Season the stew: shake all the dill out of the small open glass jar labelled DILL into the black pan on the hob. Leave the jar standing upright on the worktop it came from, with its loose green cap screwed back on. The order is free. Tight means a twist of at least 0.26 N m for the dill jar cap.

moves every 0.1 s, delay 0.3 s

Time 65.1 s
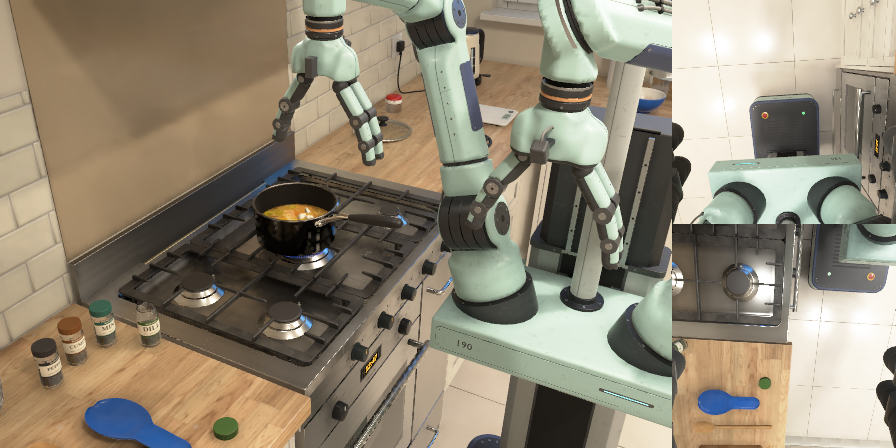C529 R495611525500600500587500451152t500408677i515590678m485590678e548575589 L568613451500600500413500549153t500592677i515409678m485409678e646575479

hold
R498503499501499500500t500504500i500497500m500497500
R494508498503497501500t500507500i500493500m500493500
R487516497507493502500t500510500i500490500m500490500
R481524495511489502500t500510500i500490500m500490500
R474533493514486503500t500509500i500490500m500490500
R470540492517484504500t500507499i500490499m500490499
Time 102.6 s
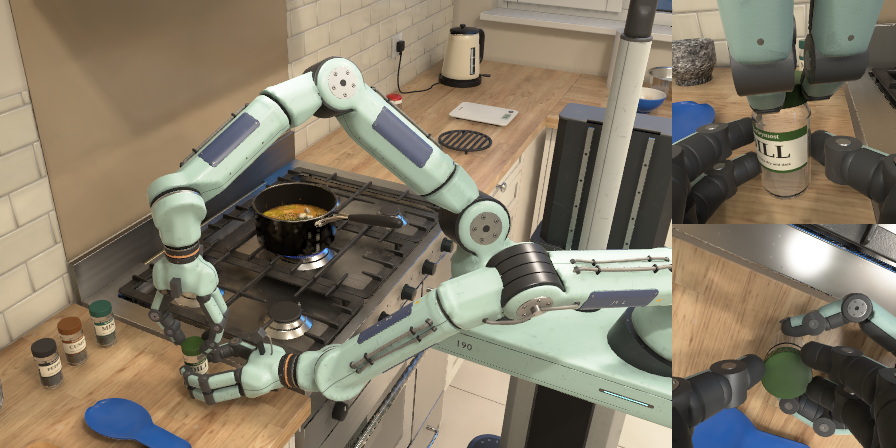C529 R434701507499600500598501481030t500473676i515522677m485530678e498600560 L436717505407521529530500596036t500529676i515471678m485471678e573651478

R501501499499530500500
R501501499499530499500
R501501499499530499500
R501501499500530500500
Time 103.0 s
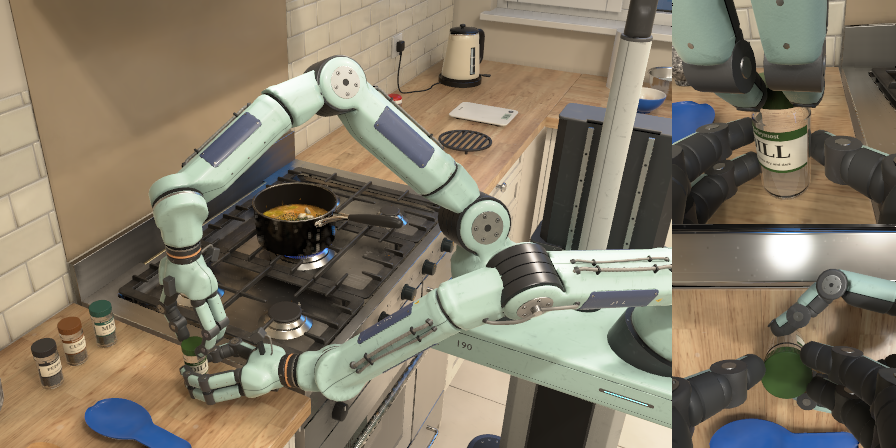C529 R434701507499600500581501441030t500473676i515522677m485530678e499599559 L436717505407521529530500595036t500529676i515471678m485471678e573651478

R501501498500530500500
R501501498500530500500
R500501498499530500500
R500501498499530500500
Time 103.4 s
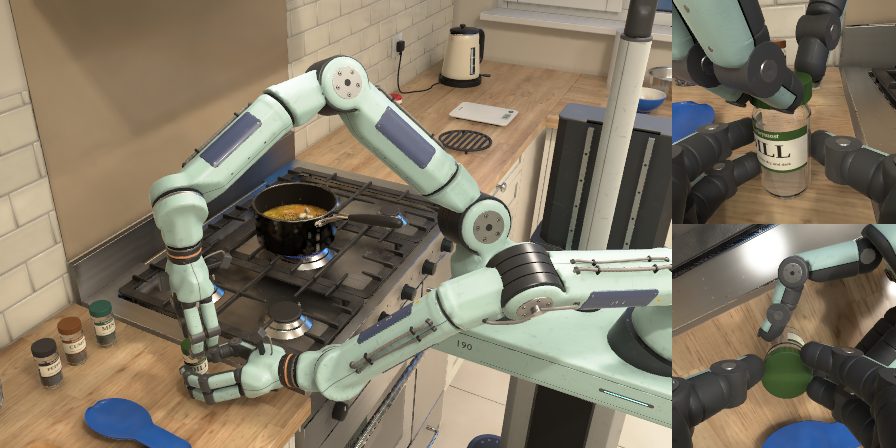C529 R435701506500600500548501412030t500473676i515522677m485530678e500598557 L436717505407521529530500595036t500529676i515471678m485471678e573651478

R500501498499530500500
R500501498500529501500
R500501498500529501500
R499501498499530500500
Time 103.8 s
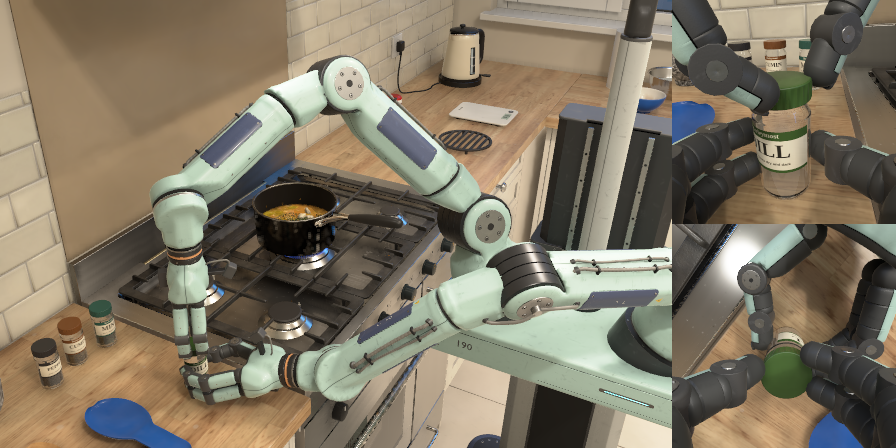C529 R435701506500600500512500401030t500473676i515522677m485529678e500597555 L436717504407521529530500595036t500529676i515471678m485471678e573651478

R499501498499530500500
R498501498499530501500
R498501498499530501500
R498501498499530501500
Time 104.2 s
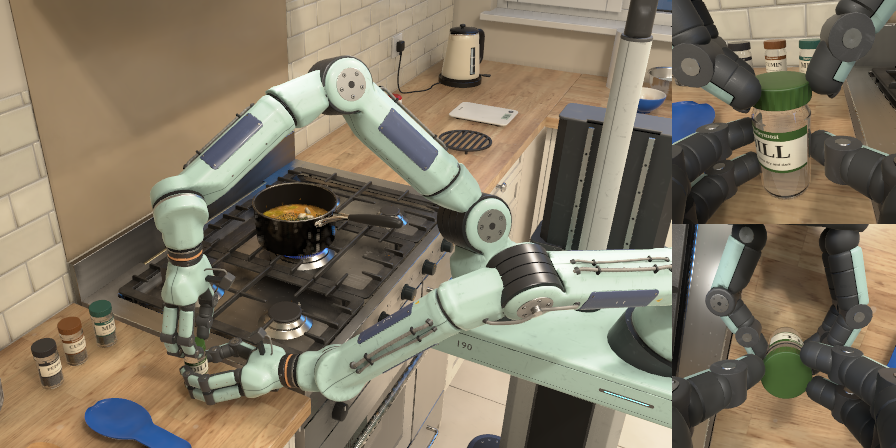C529 R435701505500600500464500407030t500473676i515522677m485529678e501597554 L436717504407521529530500595036t500529676i515471678m485471678e573651478

R498501499500529500500
R498501499500529500500t500526490i500483494m500475490
R498501499500530501500
R497501499500530501500
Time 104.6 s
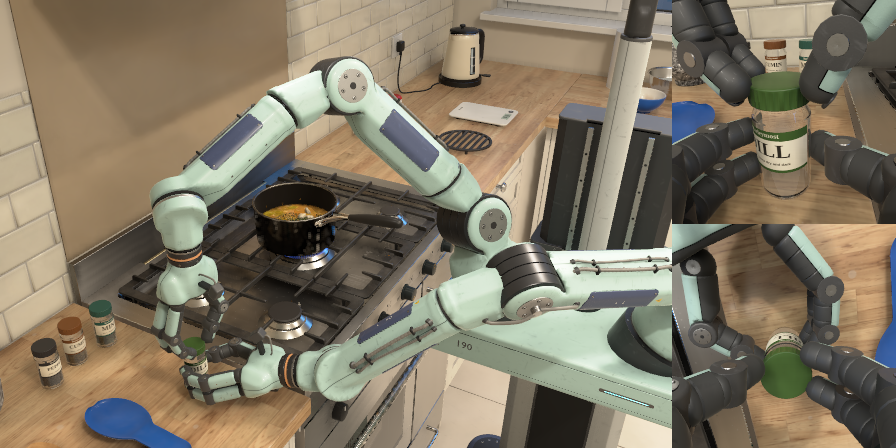C529 R435701504500600500428500430030t500473676i515522677m485529678e502596552 L436717505407521529530500595036t500529676i515471678m485471678e573651478

R497501499499530501500
R497501499499530501500
R498501500500530501500
R497501500500530501500
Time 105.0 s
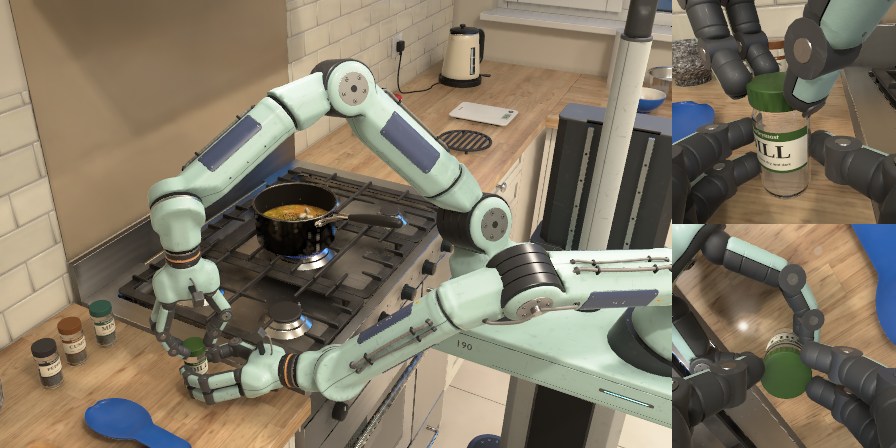C529 R435701504501600500406501467030t500473676i515522677m485529678e502596549 L436717505407521529530500595036t500529676i515471678m485471678e573651478

R497501500500529501500
R497501500500529501500
R497500500500530501500
R497501501500530501500
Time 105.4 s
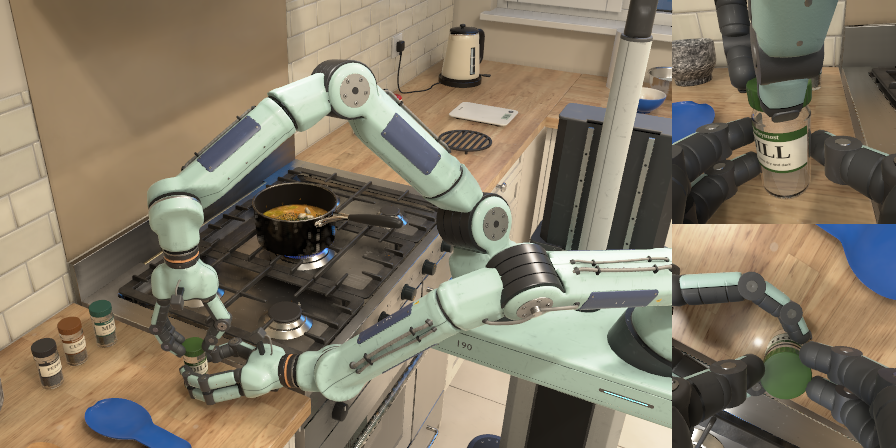C529 R434701504500600500400501504030t500473676i515521677m485529678e503596547 L436717505407521529530500595036t500529676i515471678m485471678e573651478

R497501501500530501500
R498501501501530501500
R498501501501530501500
R498501501500529501500
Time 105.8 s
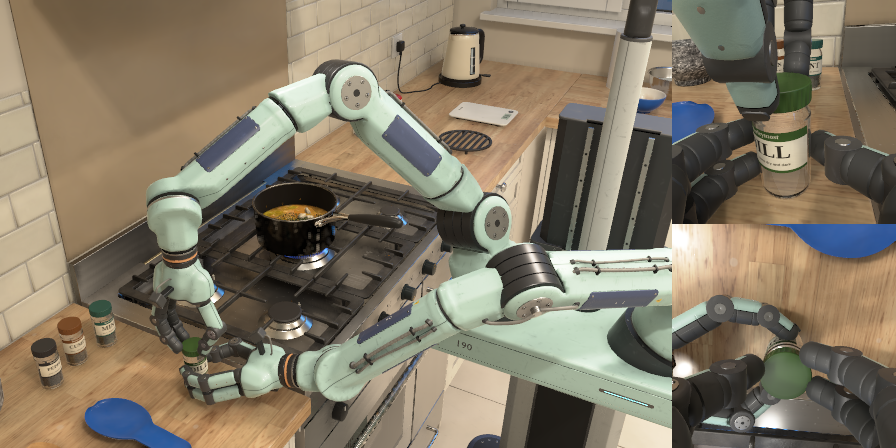C529 R434701504500600499411501546030t500473676i515521677m485529678e503596546 L436717505407521529530500595036t500529676i515471678m485471678e573651478

R498501502500529500500
R498501502501528500500
R498501501501526500500
R499501501501524501500
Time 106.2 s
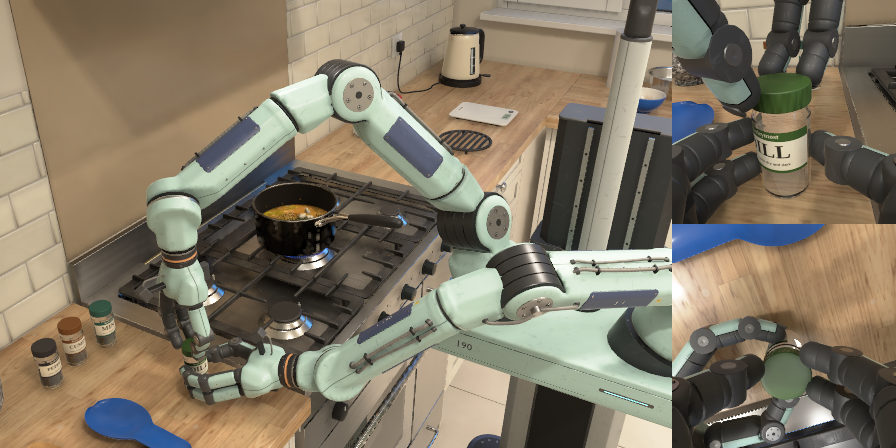C529 R433701504500600499438500579030t500473676i515521677m485529678e504595543 L436717505407521529530499595036t500529676i515471678m485472678e573651478

R499501502500524501500
R499501502500524500500
R499501502501524500500
R499501502501524500500
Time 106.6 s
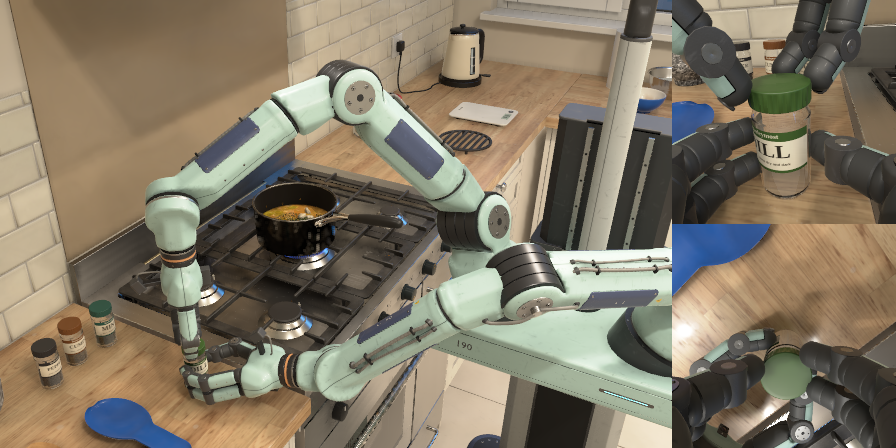C529 R433701504500600500476500597030t500473676i515521677m485529678e505595541 L436717505407521529530499595036t500529676i515471678m485471678e573651478

R500501501501524500500
R500502501500520500500i500486495m500474490
R500502501500514500500
R501502501501510500500i500489496m500472489
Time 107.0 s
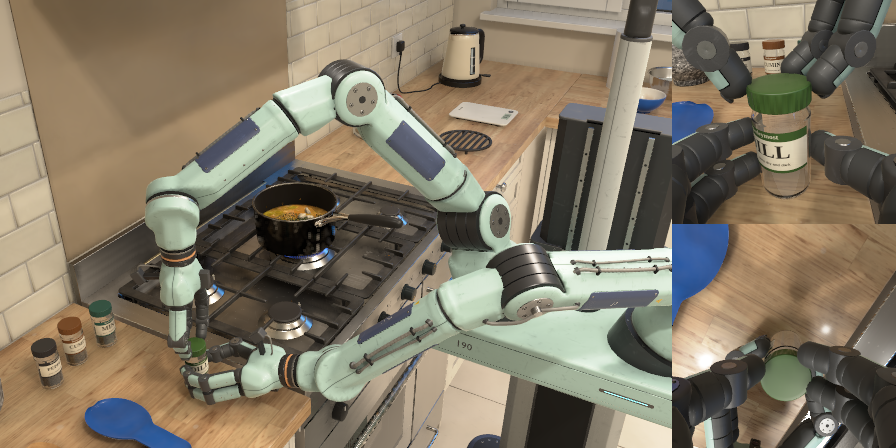C529 R432701505499600500511500599028t500474676i515519676m485530678e506595540 L436717505407521530530499595036t500529676i515471678m485471678e573651478

R501502500501509499500
R502502500501508499500i500496499m500471489
R501502500500508499500
R502502500500512499500
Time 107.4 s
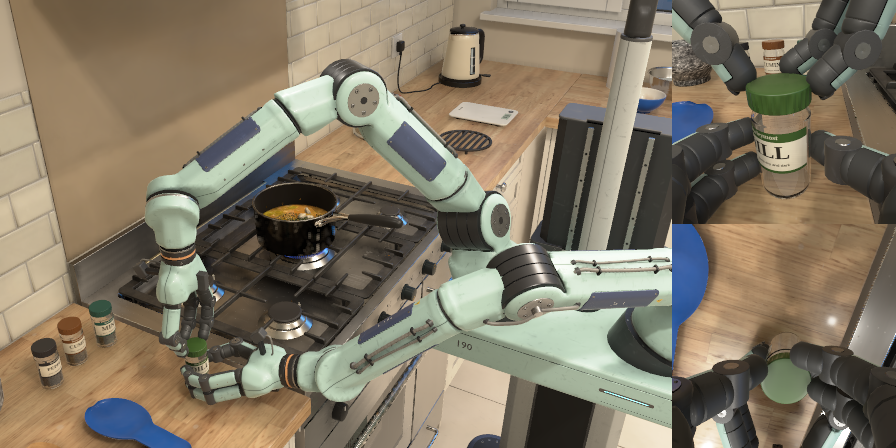C529 R432701505499600499528501596024t500476675i515514675m485531678e507595539 L436717505407521530530499595036t500529676i515471678m485471678e573651478

R502503501501519499500t500521492i500498500
R502503500501519499500t500516494i500502501m500473490
R502502500501514500500t500513496i500506502m500475491 Lt500474491i500524491m500524491
R500501500500495500500t500508498i500509503m500478493 L500500500500500500500
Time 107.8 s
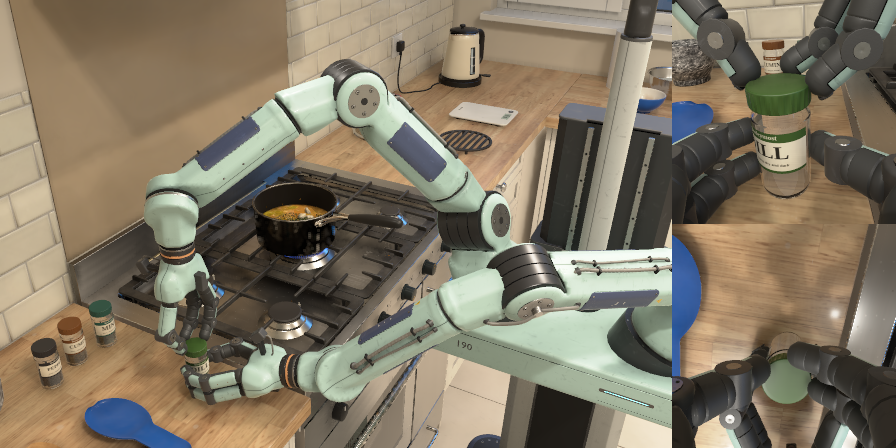C529 R432701506499600499544501590021t500478675i515512674m485531678e507595538 L436717505407521530531499595036t500529675i515471678m485471678e573651478

R500502498t500504499i500502500m500492499
hold
Rt500503498
Rt500504498i500498499m500494499
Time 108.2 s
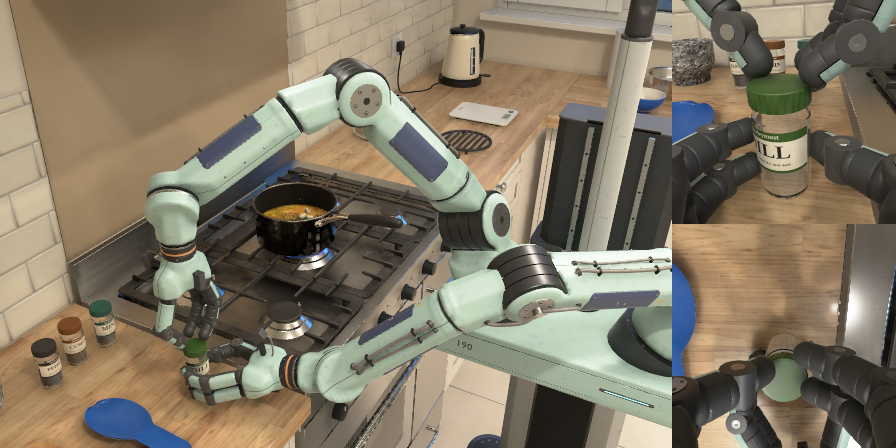C529 R432700506499600500550501587017t500482674i515518677m485525675e508594537 L436717504407521530531499595036t500530676i515472678m485472678e573651477

R500500500500500500500m500493499
Rt500505498i500498499m500492499
hold
Rt500506497i500498499m500491498
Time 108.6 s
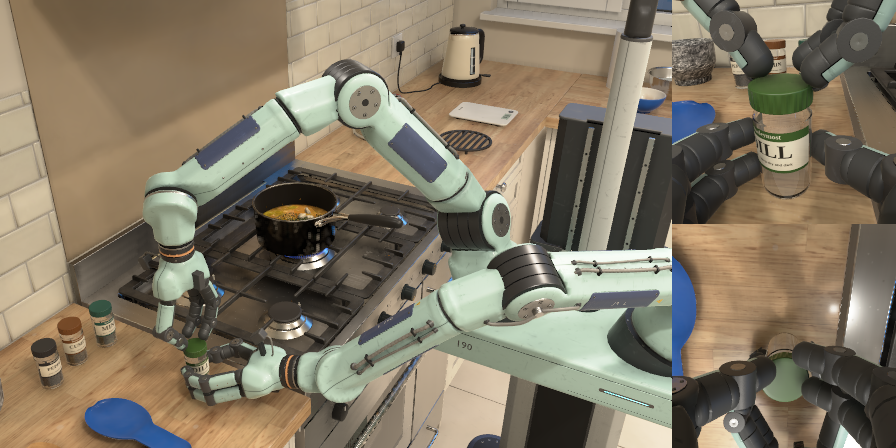C529 R432700506500600500550500587016t500482674i515516675m485526676e507595537 L436717504407521530530499595036t500530676i515472677m485472677e573651477

R500500500500500500500t500507497i500498499 L500500501
Ri500498499m500490497
Rt500508496i500498499m500489497
Rt500509496i500498500
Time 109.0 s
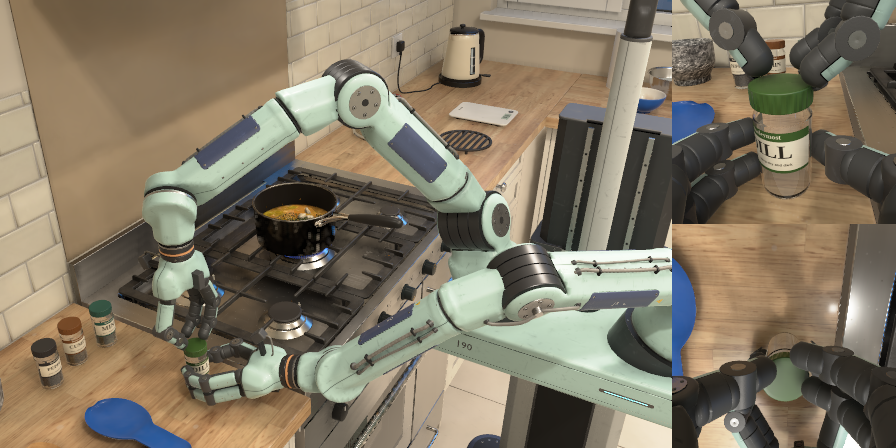C529 R432700506500600500550500587014t500483673i515513674m485526677e507595537 L436717504407521530530499595036t500530676i515472677m485472677e573651477

R500500500500500500500i500498500m500488497
Rt500510495i500498499m500487496
R500500500t500511495i500498499
Ri500498499m500486496
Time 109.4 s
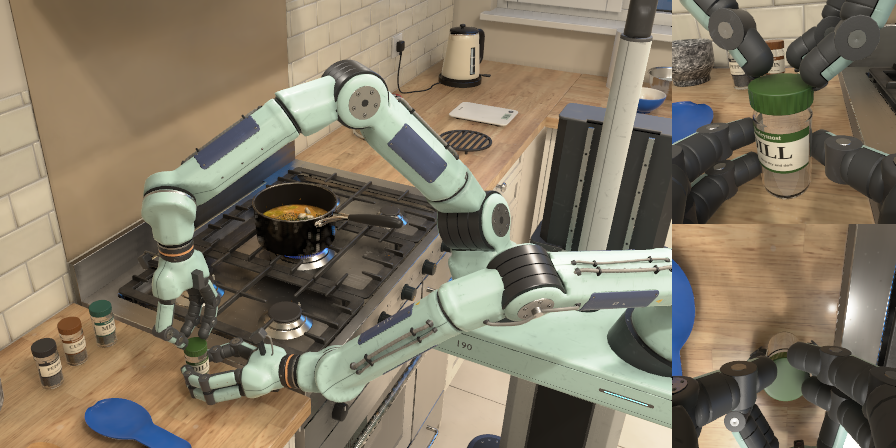C529 R432699507500600501550499587013t500483673i515511673m485526677e507595537 L436717505407521530531499595036t500530676i515472677m485472677e573651477

Rt500512495
Rt500507497i500503501m500489497
Rt500493501i500515504m500500499
Rt500480503i500526505m500510501
